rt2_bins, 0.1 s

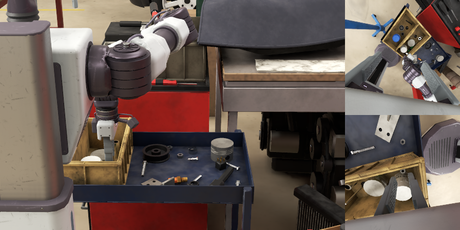R 419 -104 107, 0 0 -100, -100 0 0, 28. L 510 41 550, 0 0 -100, 45 -89 0, 104. Camera -1102 -351 911, 92 4 -40, 3 -100 -1

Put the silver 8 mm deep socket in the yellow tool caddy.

0 128 128 145 128 128 128 133 128 128 128 128 128 128 0
